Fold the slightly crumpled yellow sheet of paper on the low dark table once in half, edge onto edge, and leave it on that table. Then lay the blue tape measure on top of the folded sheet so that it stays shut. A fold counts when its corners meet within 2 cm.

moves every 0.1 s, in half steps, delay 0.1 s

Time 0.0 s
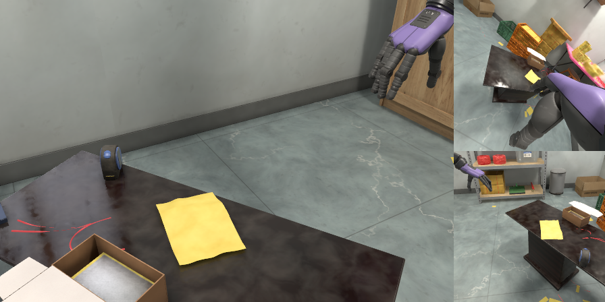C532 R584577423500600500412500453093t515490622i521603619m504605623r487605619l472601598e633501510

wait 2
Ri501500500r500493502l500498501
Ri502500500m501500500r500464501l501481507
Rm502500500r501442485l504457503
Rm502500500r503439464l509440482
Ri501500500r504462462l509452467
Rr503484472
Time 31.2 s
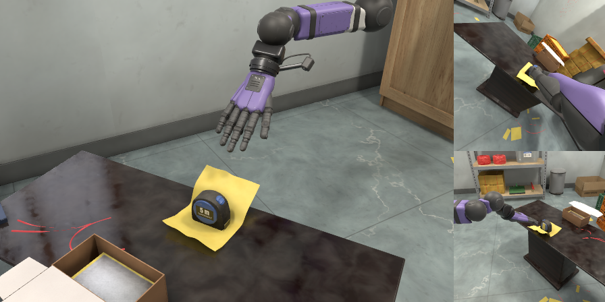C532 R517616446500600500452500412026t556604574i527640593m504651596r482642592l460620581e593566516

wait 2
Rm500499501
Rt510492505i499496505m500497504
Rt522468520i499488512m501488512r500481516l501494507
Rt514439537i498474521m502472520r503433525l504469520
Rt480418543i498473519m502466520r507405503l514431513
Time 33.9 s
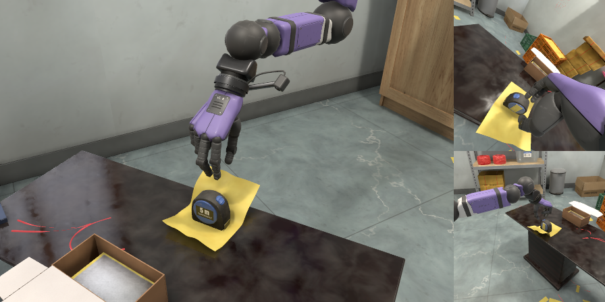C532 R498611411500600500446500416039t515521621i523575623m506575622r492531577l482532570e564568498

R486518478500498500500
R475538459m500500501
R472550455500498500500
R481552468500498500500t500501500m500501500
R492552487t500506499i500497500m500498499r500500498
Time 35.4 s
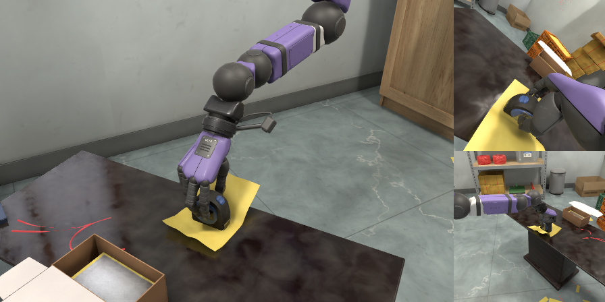C532 R492628402500600500448500415037t515521622i524573623m506574622r491532578l482532570e557566491

Ri500497500m500496500
Rt500499500i500497500m500496500
R500500500t500498500i500497500m500496500l500500501
Ri500497500m500496500
Ri500497500m500496500
Ri500497500m500501500
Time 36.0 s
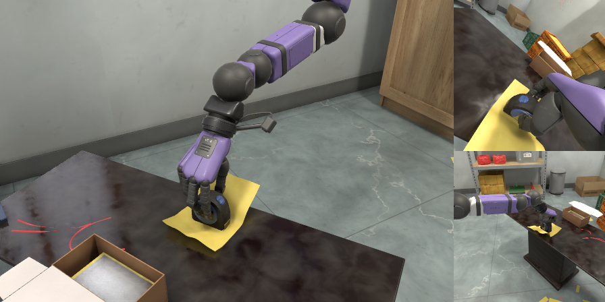C532 R492628402500600500448500415032t515521622i524568623m506568623r492532579l482532571e557566491

Ri500497500
Ri500497500
Rt501514497i499496499m500493498r500499498l500500499
Rt502527492i498489497m500486495r500499496l501499497
Rt504536486i498483495m500482493l502499496
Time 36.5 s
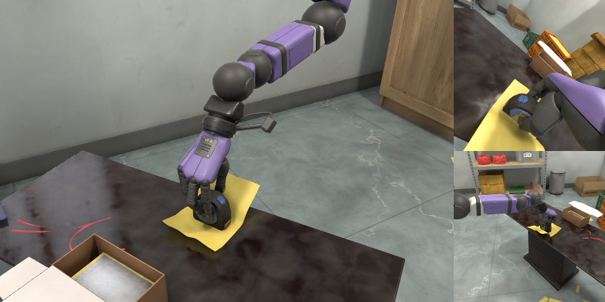C532 R492628402500600500448500415030t515522622i524566623m506567622r492531578l482532570e557566491

Rt504533486i498482494r500499496l502500496
Rt504534486i498481494m499482493r500499496l502500496
Rr500499496l501499496
Rr500499496l501499496
Rm498482492r500499496l501499496
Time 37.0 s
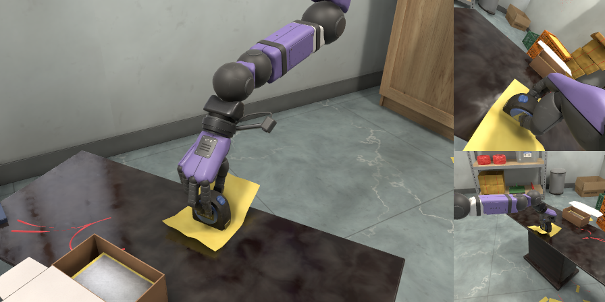C532 R492628403500600500448500415026t515524622i524565622m507565622r492530573l484531564e557566491

Rr500499496
Rr500499496l500500498
R503500499r500499496
hold
Rt505534486r500500496l500501499
hold
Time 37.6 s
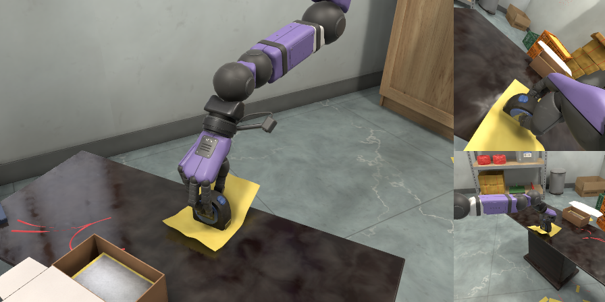C532 R493628402500600501448500415026t515524622i524565622m507565623r492528567l483530559e557566491

hold
R494484491
R486468481
R474462463t505534485r499501498l501500500
R466468451
R462482446
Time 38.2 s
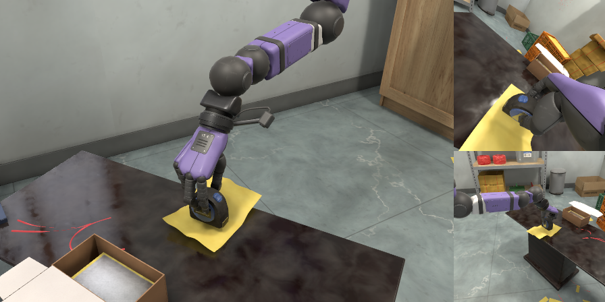C532 R490623399500600500448500415026t515524622i524565622m507565622r492528565l483531557e555565488

R465496448
R475512462
R485522476
R494528491
R498526496
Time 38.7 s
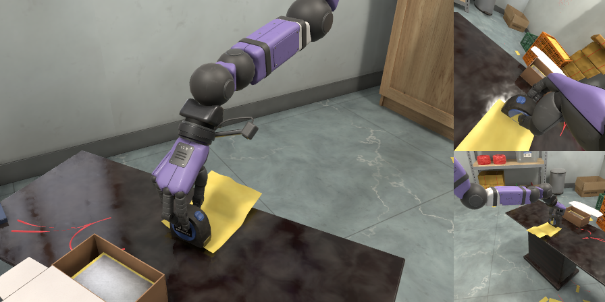C532 R483624388500600501448501415026t516524622i524565622m507565622r492529564l483531557e546560477

R500516500
R502514501t503527490i498487496m499486494
R502514504t501510498i499496499m500496499r500500499l501500500
Rt501500500i500502500m500502500r500500501l500500501
Rt500499500i500503500m500503500r499500500l500500501
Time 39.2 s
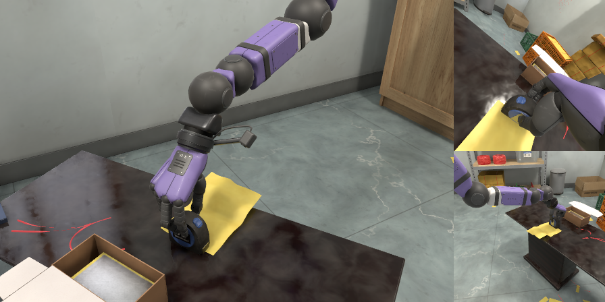C532 R482626387500600500448500415026t516522622i524564622m507564622r492529564l483531557e545559476

Rt500498500i500504500m500504500r500500499l500500501
Rt500497500i500504500m500504500r500500499l501500500
Rt499495500i500508501m500509501r500500504l501499504
Rt499498500r500499506l500501509
Rm500505500r499502509l500501507
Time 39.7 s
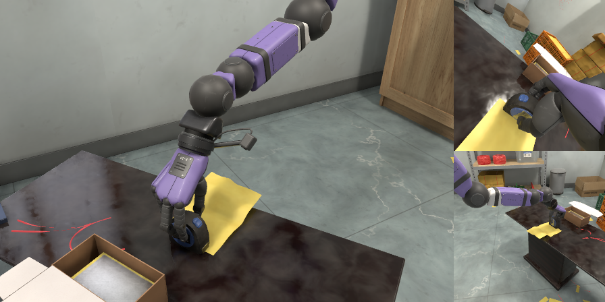C532 R482628388500600500448500415037t516519622i524571623m507571623r492529566l483530558e545559476

Rt500501500
Rt500501500r499502505l500501502
Rr500501503l500501502
Rr500501503l500501506
hold
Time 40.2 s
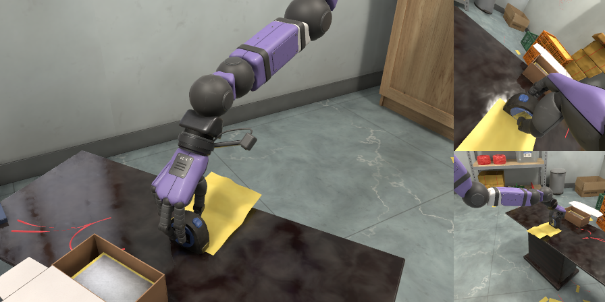C532 R482628388500600500448500415042t515519622i524575623m507576623r491531576l482532566e545559476

hold
R500472500t500498500i499503499m500502500
R501444503t500497500i499504499m500504500
R507434512t500496500i500505500m500505500
R517446526t500496500
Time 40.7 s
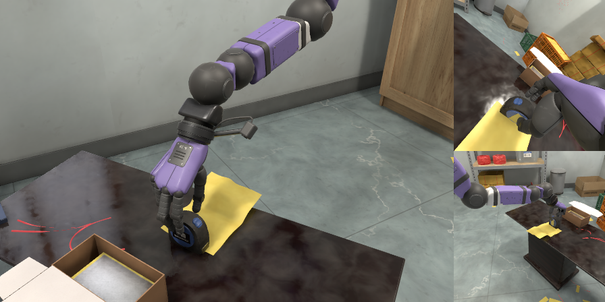C532 R483621388500600500448500415047t515517622i523578623m507579623r491532579l482532570e546560477

R531460547t500495500i500505500m500504500
R542476567t500496500m500504500
R551490582t500495500i500505500m500505500
R556498588t500496500
R559504588t500495500i500505500m500505500
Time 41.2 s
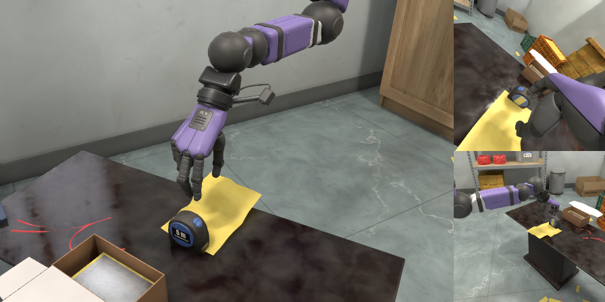C532 R492613403500600500448500415060t515510622i524586623m507585623r491532579l482532570e556566489

R561508589t500496500
R561510589t500495500i500504499m500505500
R561512589t500496500i500503499
R560514586t500495500i500504499m499505500
R559516585t500497500m499503500
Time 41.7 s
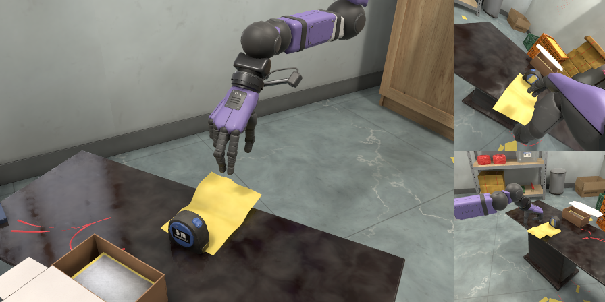C532 R508615426500600500448500415073t515503622i524591622m507592623r491532579l482532570e574569509

R553530579t500495500i500505499m500505500
R545544569t500498500i500502500m500502500
R538562559t500494500i500506499m500506500
R532572553t500498500i500501500m500502500
R528576548t500493500i500506498m500507500
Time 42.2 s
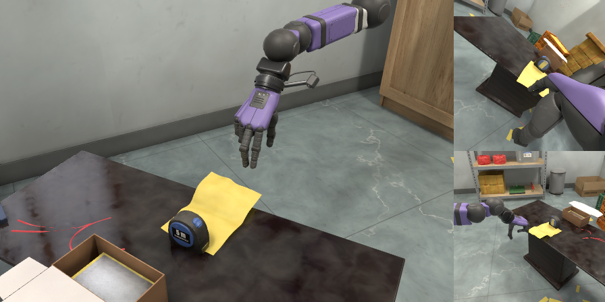C532 R520626444500600500448500415085t515497622i524598621m506598623r491532579l482532570e593565521

R526572544t500496500i500503499m500504500
R521556533t500494500i500505498m500506500
R513536523m500503500
R507518512
hold
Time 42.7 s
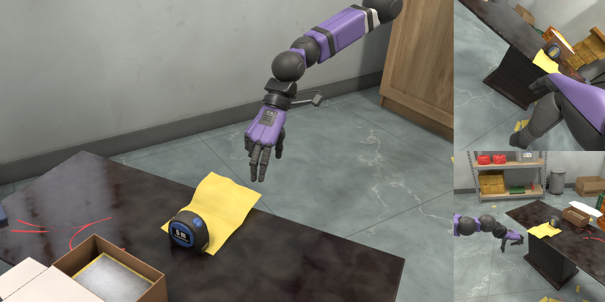C532 R525640453500600500448500415093t515490622i524603619m506605623r491532579l482532570e601563522

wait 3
Ri500498501
Rt517509502i500504499m500503499r500500501
Rt547538497i501518491m500515496r499507515l499502506
Rt559567480i502531480m499528489r494546538l491520526
Rt538586461i502529477m498535480r492584529l480556530
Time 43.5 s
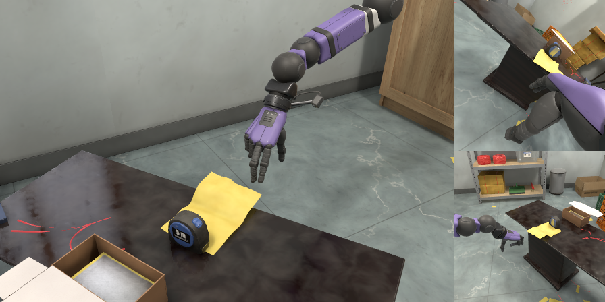C532 R525640453500600500448500415093t535501624i524609617m506610622r491533583l482532572e601563522

Rt498579456m498528480r493593501l477577508
Rt479550471m499516486r497564481l486567485
Rt481523487m500508493r499531480l496536480
Rt491508495i500502498l502509493
R498502496t495504498r500506494l501504496
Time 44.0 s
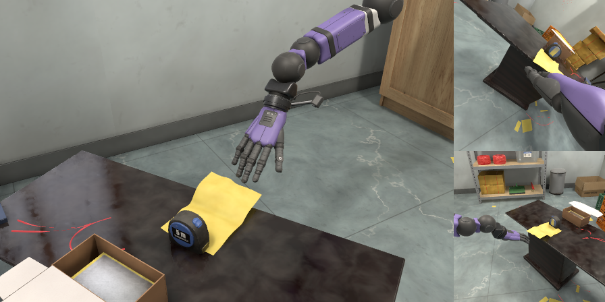C532 R525640453500600500448500415028t561600577i526638595m504648599r482636599l460617585e601563522

R493512481500502500500i500501498
R486518464498502499500m500501499
R478510457498502499500t498501500m500500499r500501498
R476492457t501500500
R481470468t501500500
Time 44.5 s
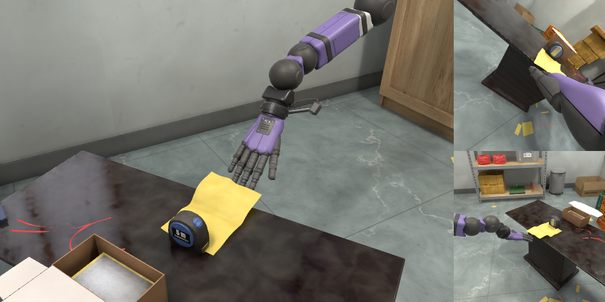C532 R523643447501600500447500415026t556604575i526640593m505650597r482642593l461620581e595565522

R487456477
R487450479t499500500
R483450474t497501500
R478454468499500502500
R477462463496500502500t497501500
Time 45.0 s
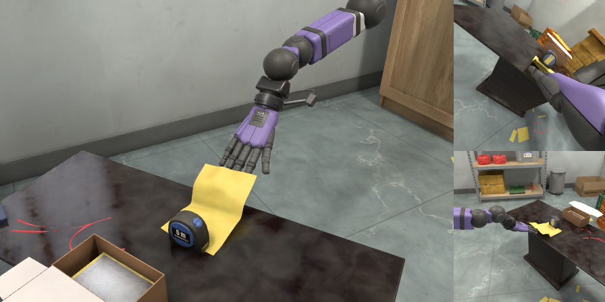C532 R518633440500600500447500415026t556604574i526640593m505650596r482642592l461620581e590566521

R475474459492500504500t501500500
R472484455491500506500
R471498454487500508500
R471512454484500509500
R473524458482500512500
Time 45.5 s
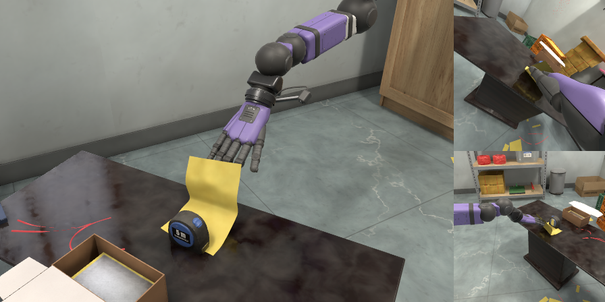C532 R511627429496600493447492416026t556604574i526640593m505650596r482642592l461620581e583568516

R475534462481500514500
R481540468481500511500m500500501
R485542476482500509500
R488534482486500510500
R493524488491500506500
